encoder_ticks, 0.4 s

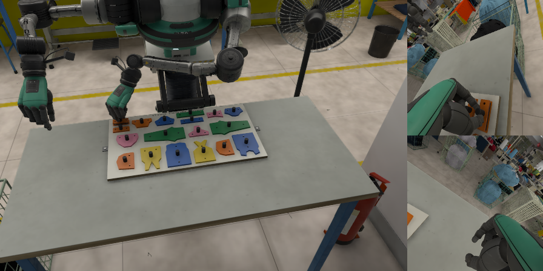R joints 110 101 -94 116 77 -60 23, 466 -450 175, 0 0 -100, 100 -8 0, 12, tips 15 27 124, 15 66 126, 6 43 74, -10 40 66, -21 39 59. L joints 72 -11 -94 96 31 -75 60, 297 -272 29, 0 0 -100, -65 76 0, 2, tips 15 -34 124, 16 -57 126, 6 -45 63, -10 -43 56, -22 -42 51. Torso joints 199. Base. Camera 1261 -135 783, -72 14 -68, 19 98 0
3295,3193,974,3366,2922,1361,2309,12,15,27,124,15,66,126,6,43,74,-10,40,66,-21,39,59,2871,1928,980,3142,2404,1197,2731,2,15,-34,124,16,-57,126,6,-45,63,-10,-43,56,-22,-42,51,199,0,0,2048

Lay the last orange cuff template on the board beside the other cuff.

3295,3193,974,3366,2922,1361,2309,12,15,28,124,15,66,126,6,43,75,-10,40,66,-21,39,59,2840,1931,988,3137,2379,1194,2713,0,16,-44,121,18,-46,122,6,-45,63,-10,-43,56,-21,-42,51,199,0,0,2048
